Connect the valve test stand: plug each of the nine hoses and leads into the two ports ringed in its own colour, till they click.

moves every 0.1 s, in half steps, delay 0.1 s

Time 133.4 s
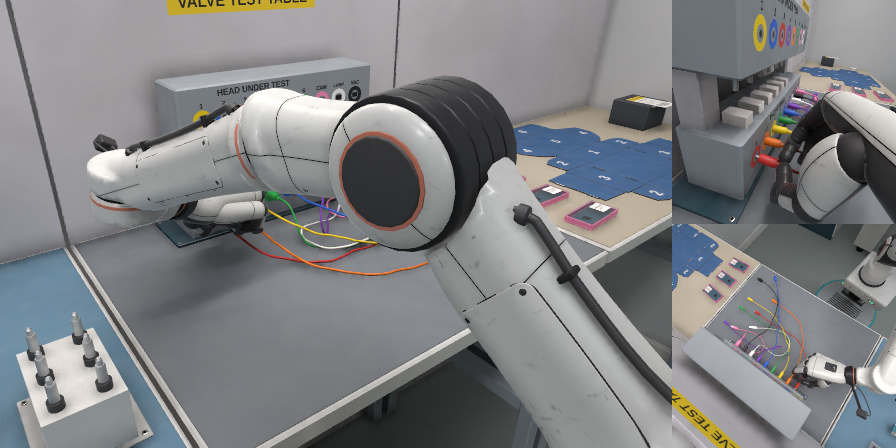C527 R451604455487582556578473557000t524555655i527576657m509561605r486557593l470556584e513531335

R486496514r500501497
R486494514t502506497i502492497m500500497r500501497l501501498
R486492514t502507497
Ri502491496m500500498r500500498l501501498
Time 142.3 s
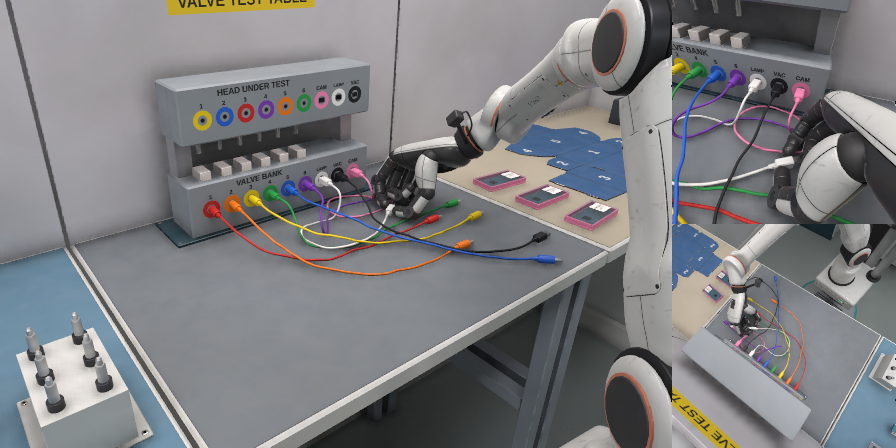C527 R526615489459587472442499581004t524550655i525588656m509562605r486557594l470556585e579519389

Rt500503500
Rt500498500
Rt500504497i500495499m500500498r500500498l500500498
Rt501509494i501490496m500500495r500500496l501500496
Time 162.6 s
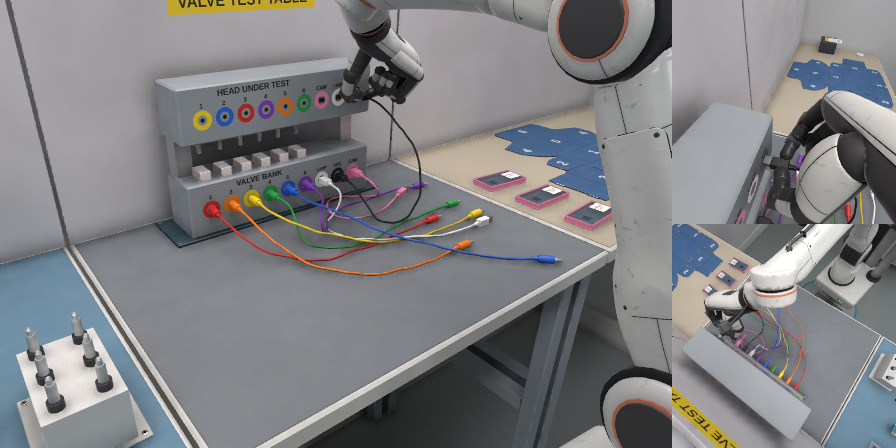C527 R512563506471587539582502557003t525549654i526581657m509564590r485561580l469559573e560512370

Rt501506498i501494497
Rt501508497i501492496
R500498500500504500500t502514494i503486493m500500501l500499501
R498498501500508500500t503518491i504482490
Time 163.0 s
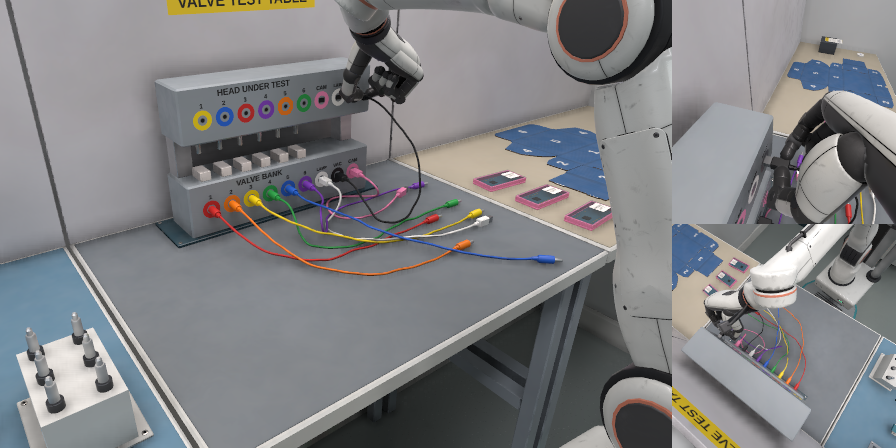C527 R512563506471587539582502557002t525549654i526581656m509564590r485561580l469559573e560512370

R496498501500508500500m499500500l501500500
R494498502500506500500t503519491i503481489m500500499l501501499
R495498504500504500500
R497498505
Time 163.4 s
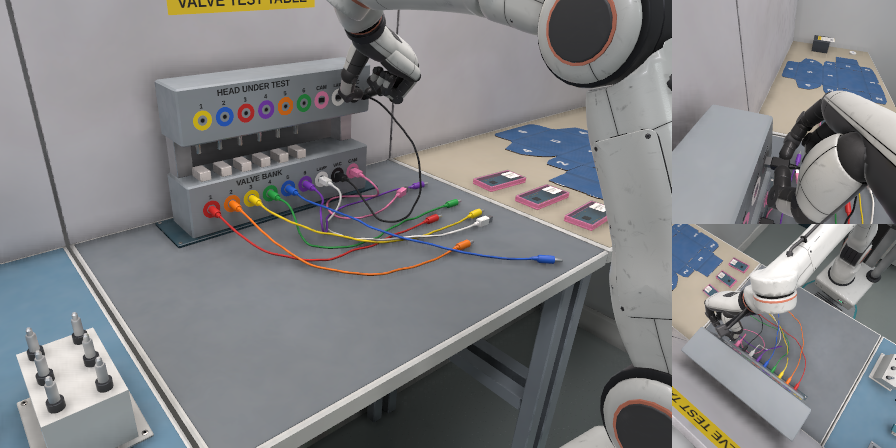C527 R512563507473587541585502553001t524550654i526581656m509564590r485561580l469559573e558513372

R498500504500502500500
R498498501
hold
hold
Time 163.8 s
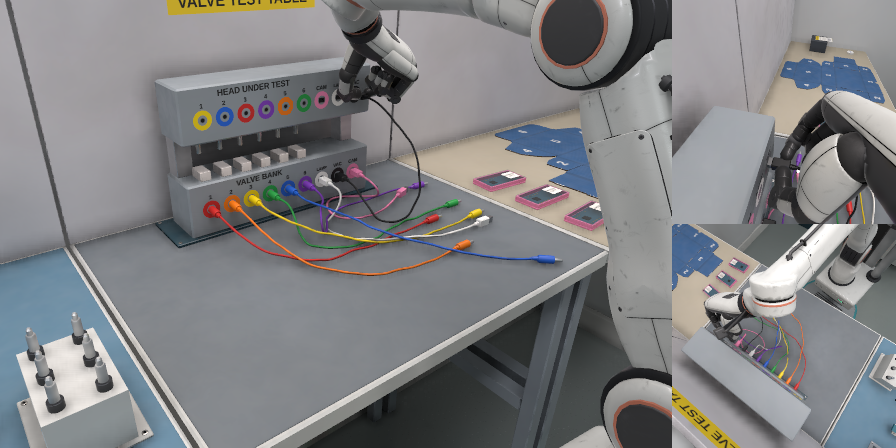C527 R511563507474587541586501551000t524550654i526580656m509564589r485561580l469560573e558514373

R500498500t503514494i503485492
R502498499t501505498i501495498
Rt500499500i500501500l500500501
R502498496t500499500l500500501
R503500495502498499500t500499500i500501500l501500500
R505500493505496496500l501500499
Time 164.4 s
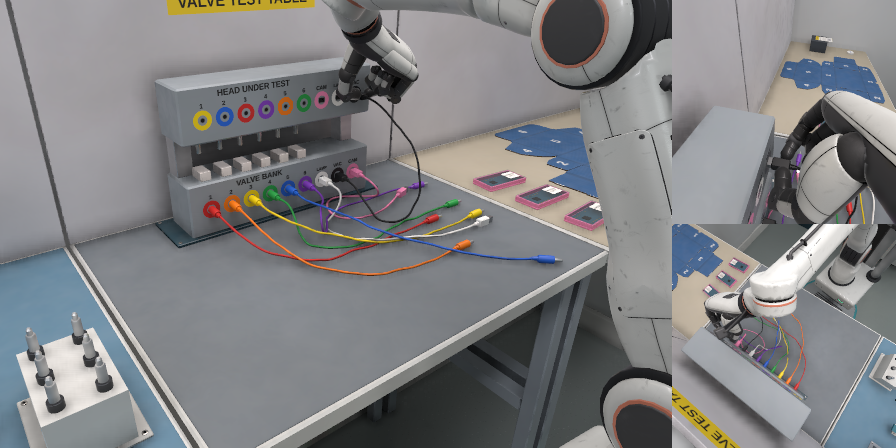C527 R511563507474587541586501552004t524549654i526583657m509564589r485561580l468560573e558513373

R510500487509492492500
R515500480515490487500t501504499i500497498m499498516r501496513l502496512
R515500477517488486500t502510496i502490495m499498512r501497510l502497509
R512502480515490487500t503517493i503485492m500500504r500499504l501499503
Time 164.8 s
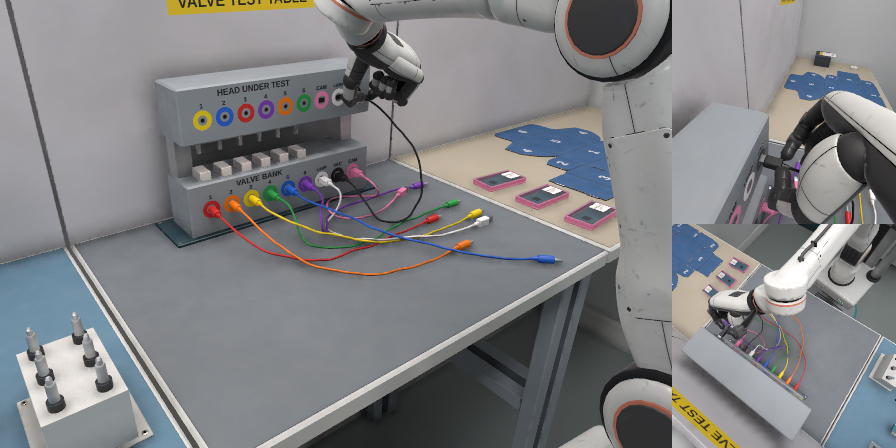C527 R513564505477585547582490557000t524550653i526581656m509561599r486558588l470556579e561510367

R507500489509494492500t503520490i504481489m500500495r500500496
Rt502518491i503483490r500500496l501501497
R500496500t502517492i503484492m500500496r500501496l501501497
R497496503t501514494i502487494m500500496r500501496l500501497
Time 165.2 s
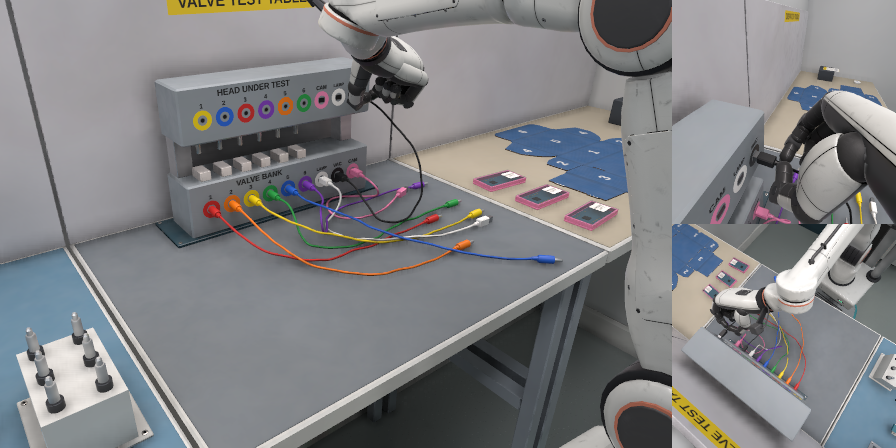C527 R515564503479583551579483559000t525556653i527576654m509561596r486558586l470557578e563508362

R492496506t502516491i502485491m500500496r500501496l500501497
R488498510t503518489i504483489m500501496r499501496l500501497
R487498513t504519489l500501497
R489500512t505520488m500502498r499502498l500501498
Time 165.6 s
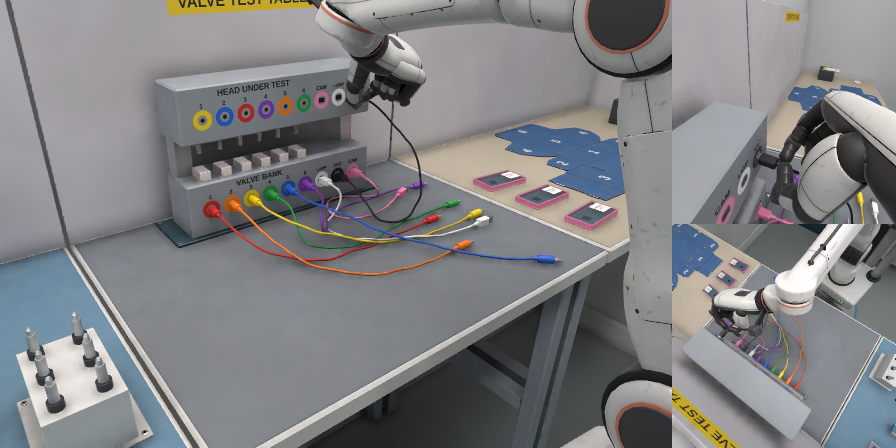C527 R514563504480583551579483559000t523555654i527576654m509562591r486559581l469559574e562509363

R489496512
R492496509m500501499r500502499
R491496508
hold
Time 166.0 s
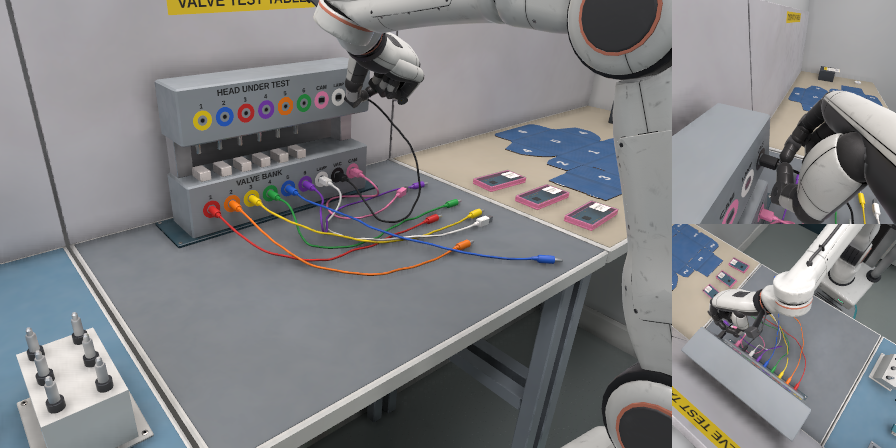C527 R513563505479583551579483559000t523556654i527576655m509564589r486561579l469559572e562509365

hold
R498498501t503510495i502491495
R503498495t500500499i500499500
R506498492t500499500i500501500
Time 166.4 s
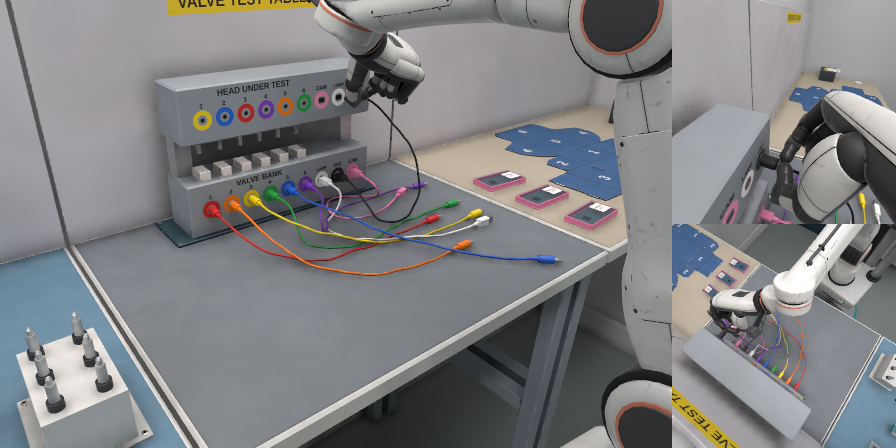C527 R513563505479583551579483559000t523555654i527576655m509564589r486561579l469559572e562509364

R507498489t500498500i500502500
R508490488t500497501i500503500
R511482485t501493501i499507501m500498506r500498505l501498504
R519470479t501491500i498510501m500499508l500498504
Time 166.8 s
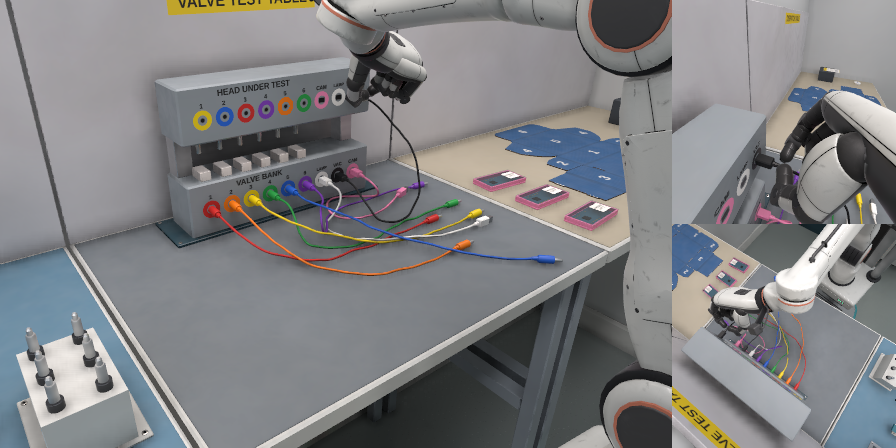C527 R514561503479583551579483559000t523553654i527579655m509564589r486561579l469559572e563508363

R525460471t501493500m500500508r500498510l501497508
R531448459i499504501m500501506r500498507l500499505
R543454452500504500500m500501505r500500505l500500504
R574480452498526504500m500500503r500500503l501500502
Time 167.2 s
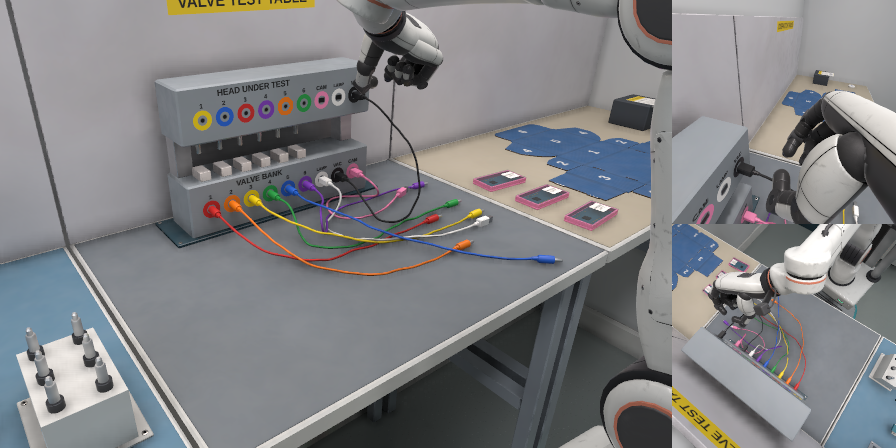C527 R520552496479583551579483559010t524545654i525588656m509563599r486558590l469556580e568506356

R601514459498546507500m500500503r500500503l501500502
R611548465499556508500m500500503l501500502
R611568468499558508500r500499502l500500502
R601584468499560508500m500499502
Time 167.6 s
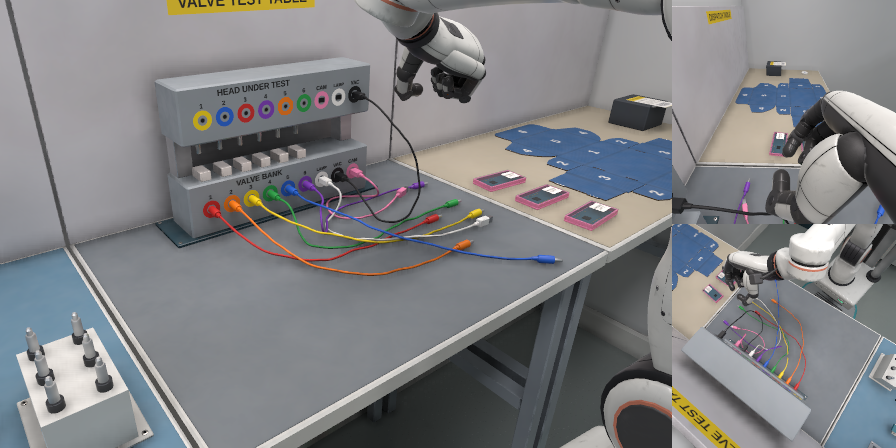C527 R542557487492582556595489530010t524545654i525589657m509563603r486558593l470556583e572504350

R590594465498562507500l501499501
R575606459497566505500m500499502
R558614454495566507500
R533620452494564508500
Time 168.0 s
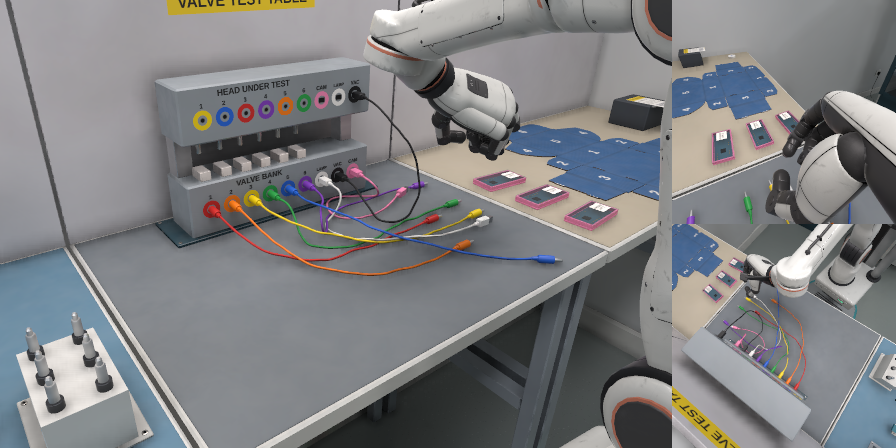C527 R561578479513583555599496484009t524545654i525589657m509562605r486557594l470555584e570506355

R513620450492564509500
R499600464492550506500
R493578479494536505500
R495544491497520503500
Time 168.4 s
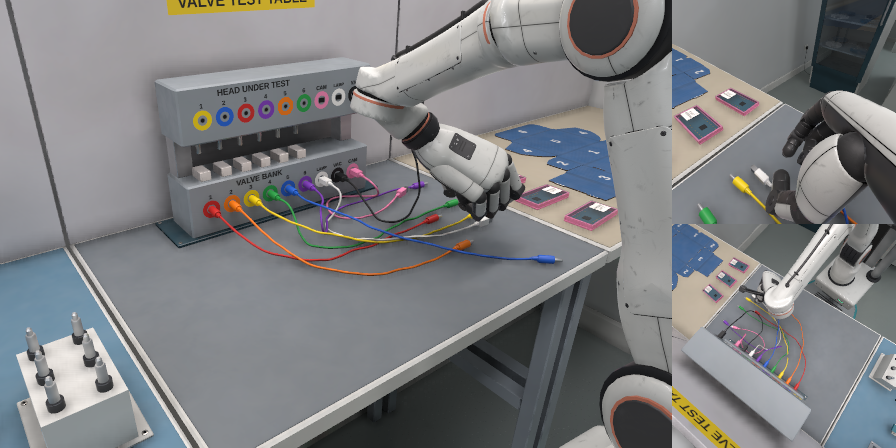C527 R564602469528586543584500446009t524545654i525589657m509562606r486557594l470555584e563511370

R500516497
hold
hold
hold
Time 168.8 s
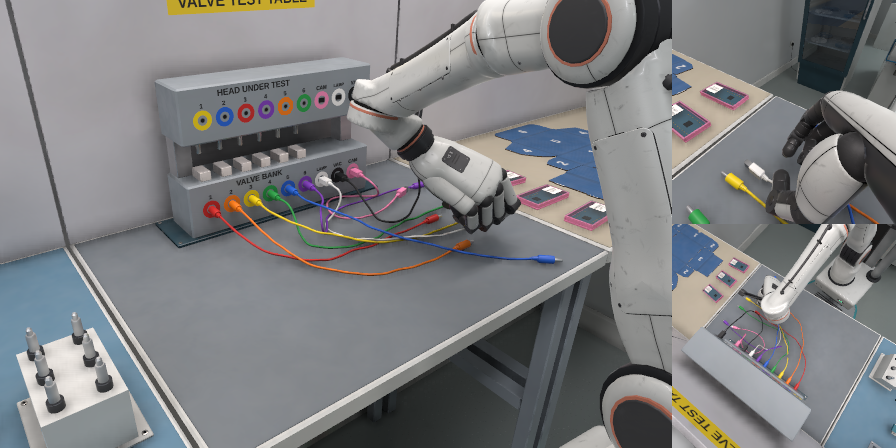C527 R564606469530586541581500441009t524545654i525589657m509562606r486557594l470555584e560513374

R507508512
R515516524
R518526532
R518530532t500502501i500497500
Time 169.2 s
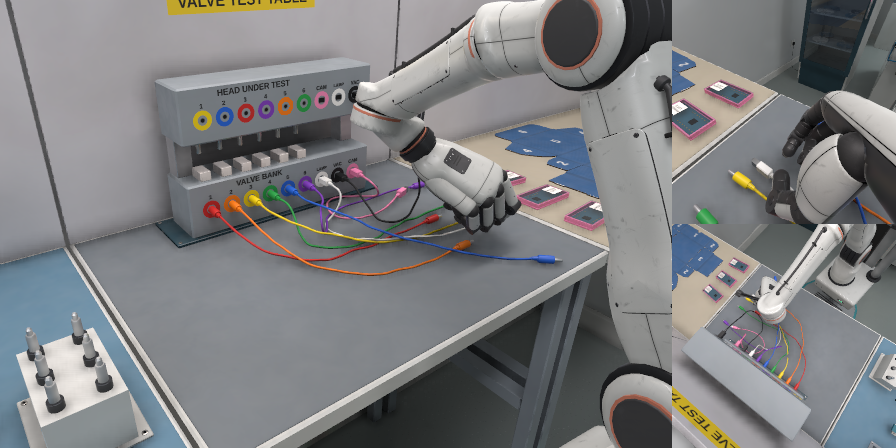C527 R566608473530586540581499441009t524545654i525589657m509562606r486557594l470555584e560515377

R512532521501498502500t500505500i500495500
R505528506i501495500
R502520499t500504500i501495500
R500510497i501495500
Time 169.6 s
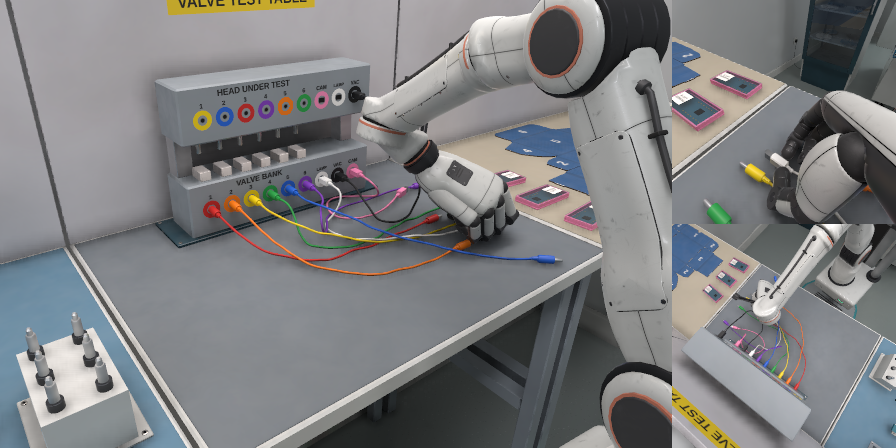C527 R568615476529587541581500442003t524549654i525584657m509562606r486557594l470555584e559518382

R500504497t500497500i500499499
Rt501504498i501494497m500500498r500501498l500500499
Rt501510495i502489494m500499495r500500496l500500496
Rt501514494i502485493r500500496l501500496
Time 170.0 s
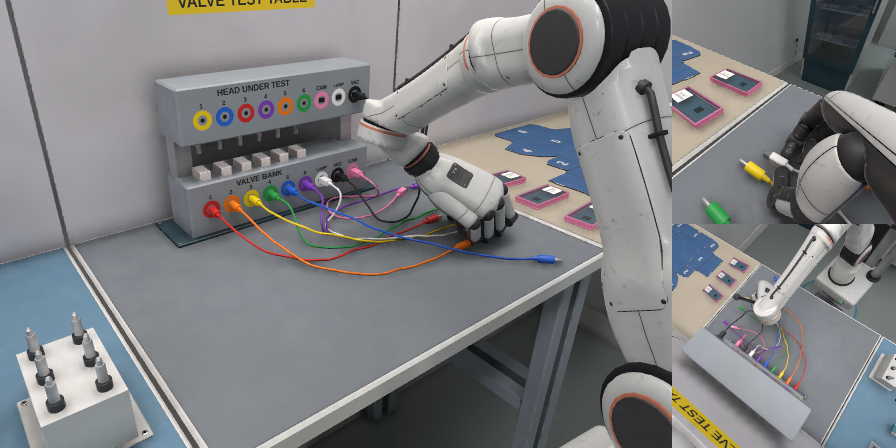C527 R568616476529587541581500442000t525550654i526580656m509562604r486557593l470555584e559518382

R502502499m500500495r500500496l501501496
Rt501513495m500500495r500500496l501501496
Rm500500495r500500496
Rt502514494i503487493m500500496r500501496l500501497
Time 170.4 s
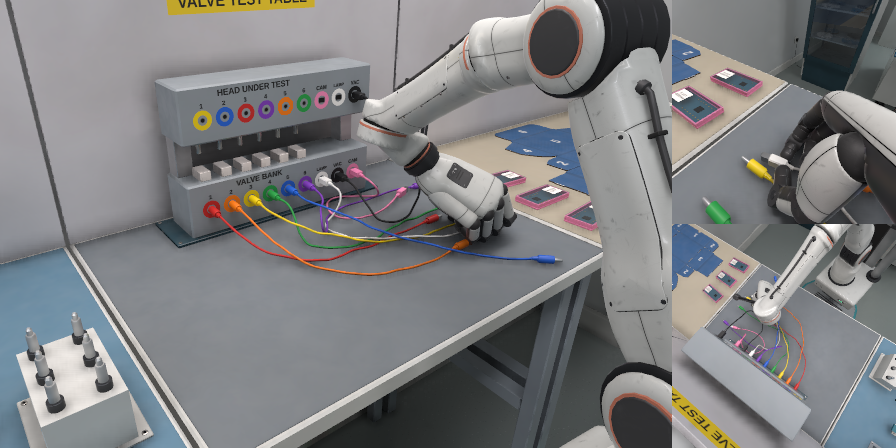C527 R568616477529587541581500442000t525551653i526579656m509561597r486557587l471556578e559518382

Rm500500496r499501496l500501497
Rm500500496r499501496l500501497
hold
Rm500501497r500502497l500501498
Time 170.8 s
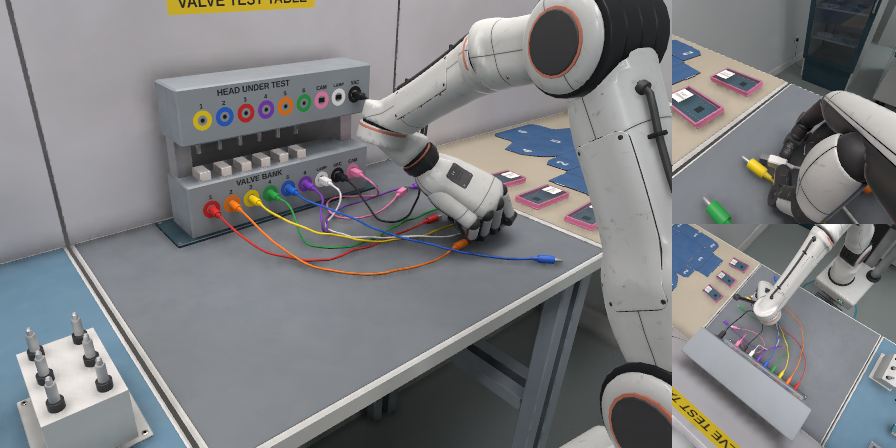C527 R568616477529587541581500442000t525551653i528579656m510561592r486558582l470558574e559518382

hold
Rm500502498l500501499
Rm500502499r499502499
Rt502513495
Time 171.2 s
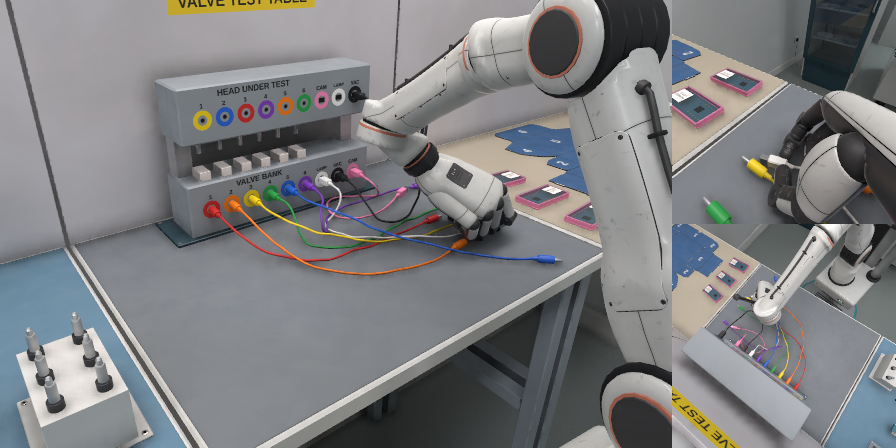C527 R568616477529587541581500442000t525551653i528579656m509563589r486559580l469559573e559518382

R503498497t501511496i500489494r499502499
R503494497i500489495
R500486497t501509497i501490496
R500476497t501506498i501494497m500500499r500501499l500500499
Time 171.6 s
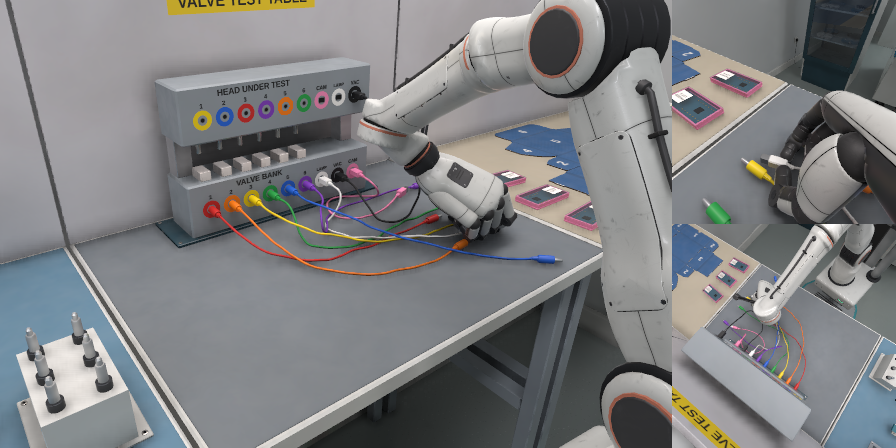C527 R568615476529587541581500442000t524551653i526579657m510564589r485561580l469559572e559518382

R502468499t501504499i501495498
R502460499
R493444485501494507500m500500501l501500501
R483430467501484517500
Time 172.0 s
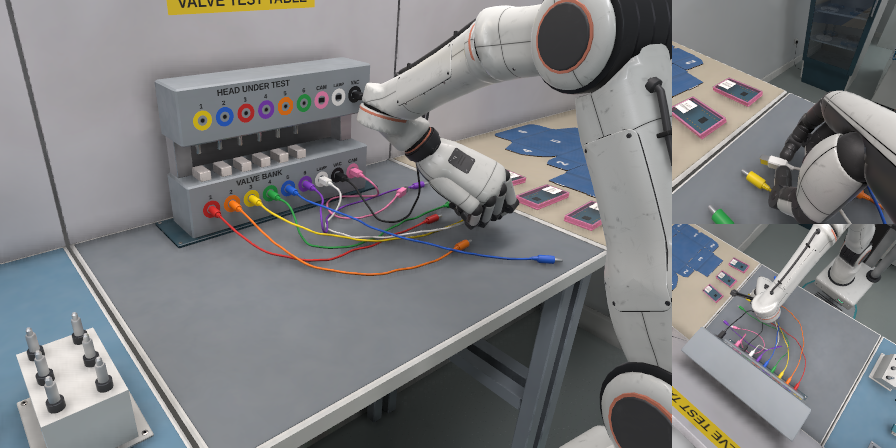C527 R567608476528587541582501442000t523551654i526579657m510564588r486562579l468559572e560516380

R473422452503474526500r500500501
R464424447503470532500t502506498i501494497
R455422449501466538500i501493496
R449424454501462546500t502508497r500500499
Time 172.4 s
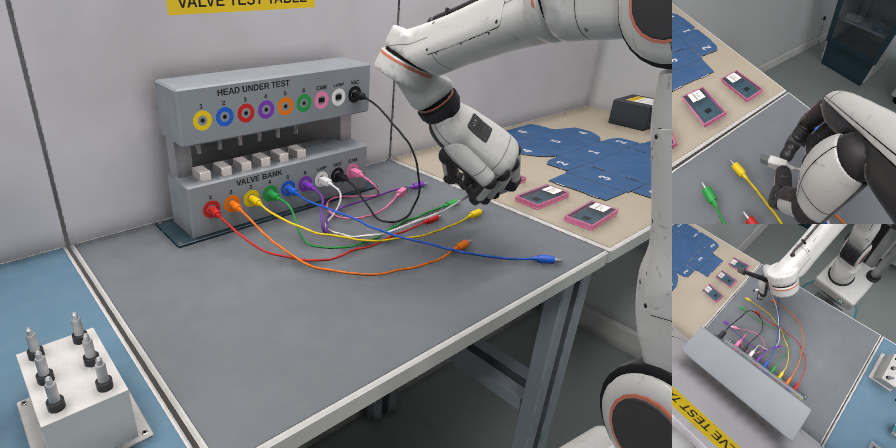C527 R559592466501589546589520460000t524551654i526579657m510564589r486561580l469559572e569506359

R448428465501460548500i502492495
R448436478501462551500t502509496i502491495
R448444494499464552500
R448450506501464554500
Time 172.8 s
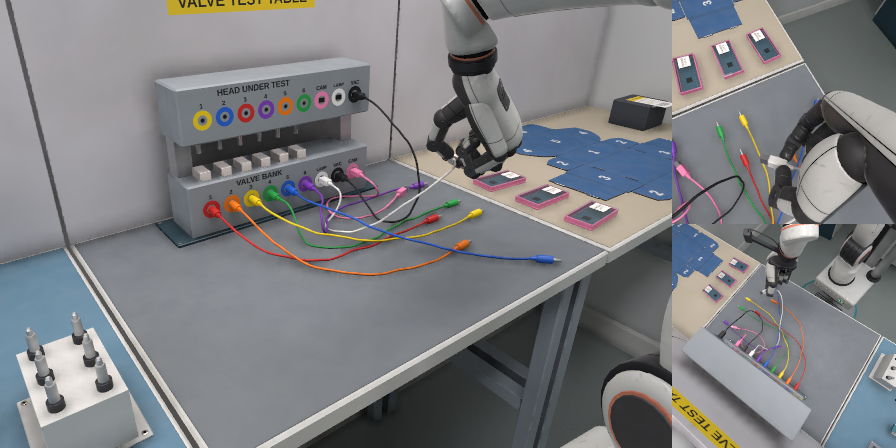C527 R545576459456580541584553486000t524551654i526579657m510564589r486561580l469559572e580503338

R451456519499466555500
R452462529497466557500
R450468544496466558500
R449476555495468556500
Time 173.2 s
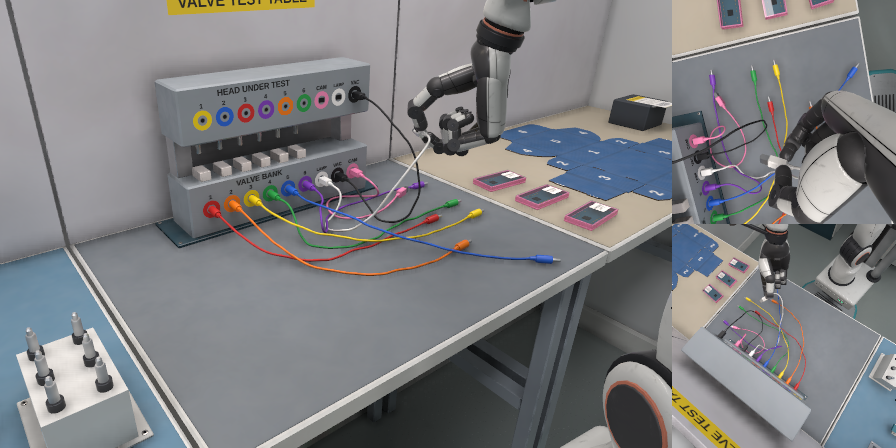C527 R531566463420555523557582504000t524551654i526579657m510564589r486561580l469559572e580503338

R450482565492470553500
R451488569490472550500
R452496571490474545500
R453504575489478537500
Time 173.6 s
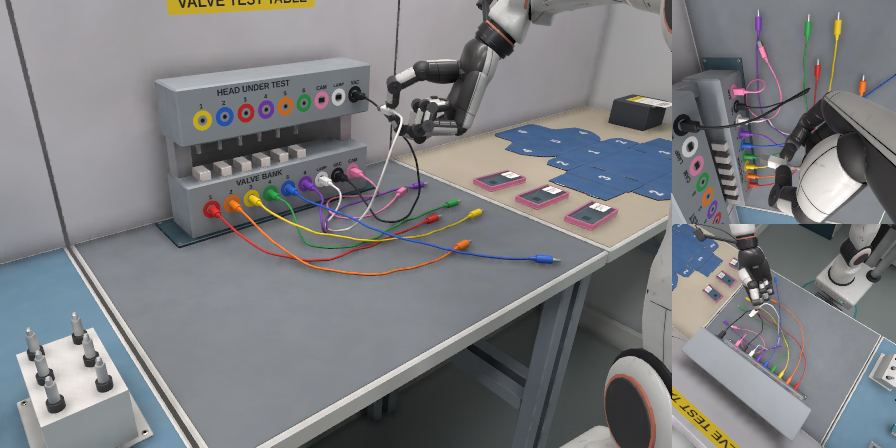C527 R518560475402522500522597506000t524551654i526579657m510564589r486561580l469559572e579506361

R453506575490482532500
R458510568492488525500
R465512555494492515500
R477510535496498508500
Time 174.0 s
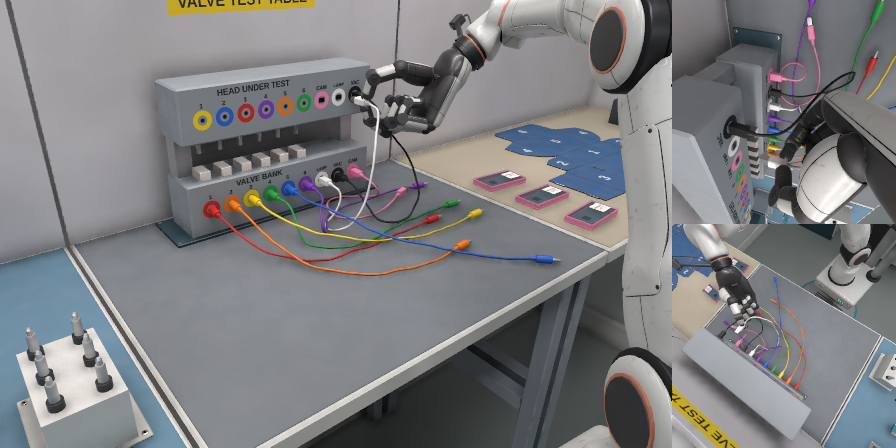C527 R508560490401503486502600501000t524551654i526579657m510564589r486561580l469559572e578518387

R487506519
R496502508
hold
R501502502
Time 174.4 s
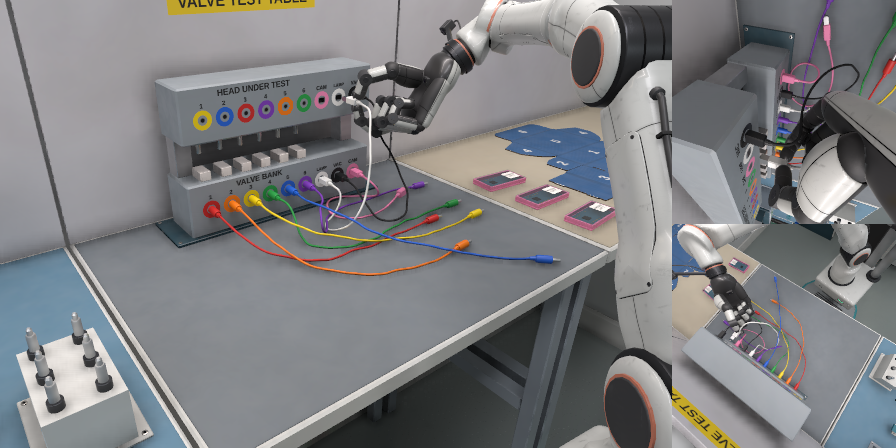C527 R506561494401500486500600500000t524551654i526579657m510564589r486561580l469559572e577524394

R500500500
hold
hold
R495498504
R492498509
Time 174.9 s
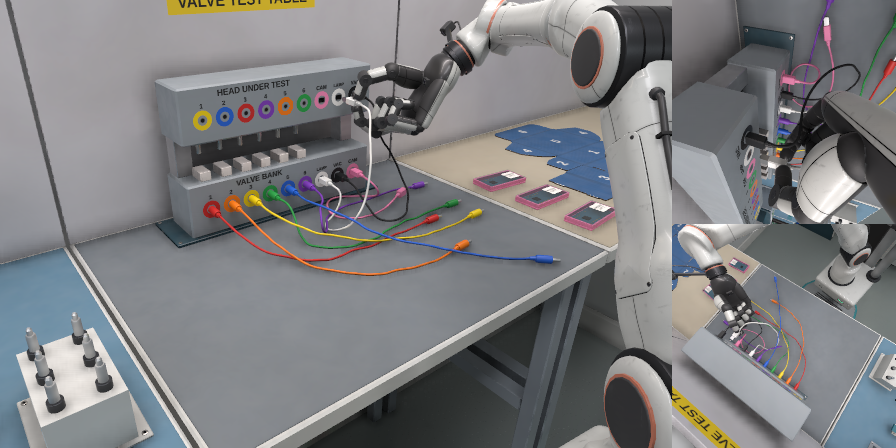C527 R506561494401500486500600500000t524551654i526579657m510564589r486561580l469559572e577524394

R490498510500500497500
R492496509
R492498506t501506498i501494497
R494500505t501507498i501493497
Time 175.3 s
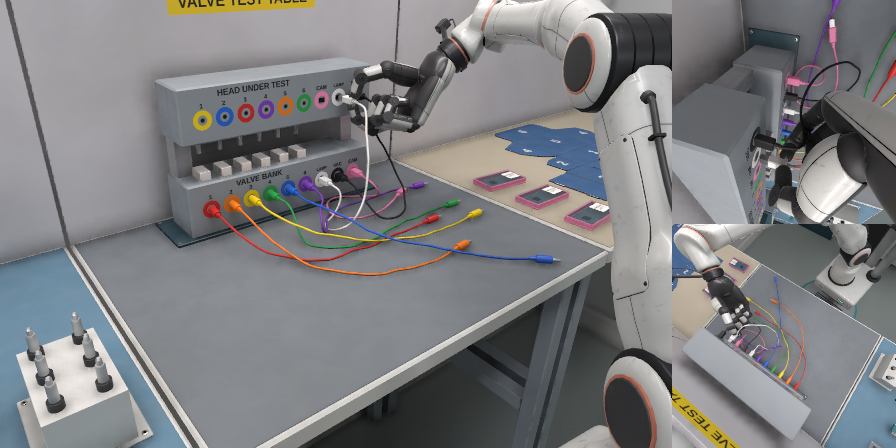C527 R504561497401501486501600500000t524551654i526579657m510564589r486561580l469559572e576526397

R494498505t501504499i500495498m500500499
R497498505m499500500
R497498503m500500501
hold
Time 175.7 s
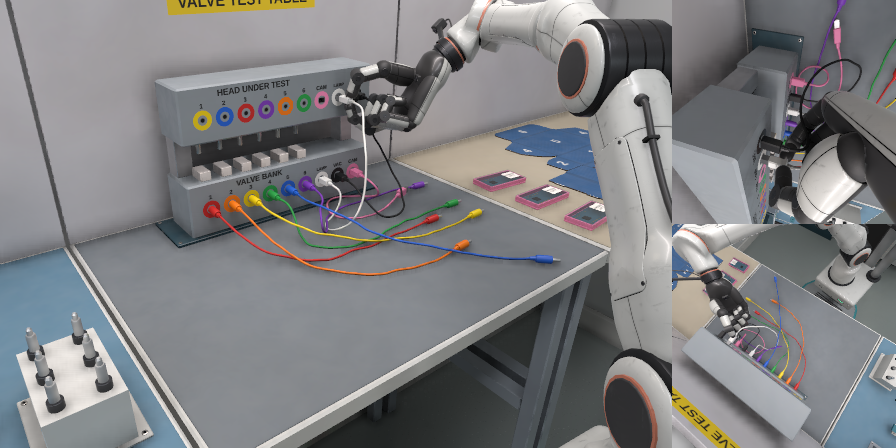C527 R503561498401502486502600500000t523551654i526579657m509564589r486561580l469559572e575528399

Rt502506498i501494497
R499498498t502507498i502493496
Rt502509497i502490495r499500500
R497498500496500498500t503515494i503485492m500500501r500499501l501499501
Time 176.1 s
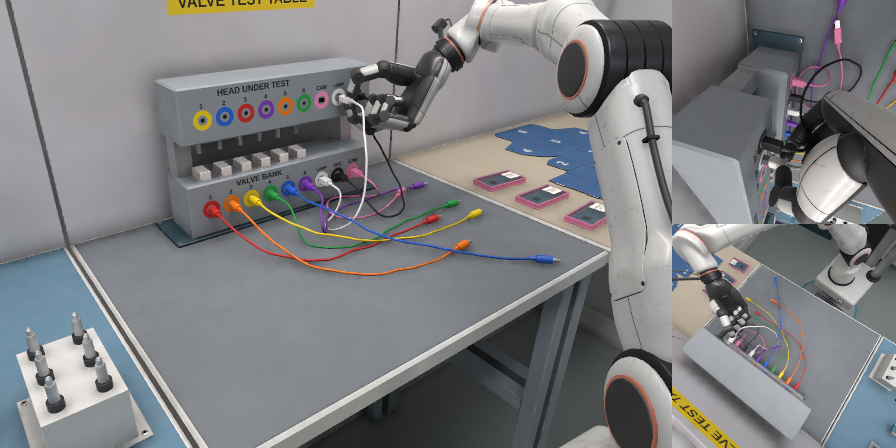C527 R503561498401501486501600500000t523551654i526579657m509564590r486561580l469559572e575528399

R498496501493500495500t504520490i504481488
R497496503492500494500i504480488m500500499
R497496503493500495500r500501499l500501499
R495496504
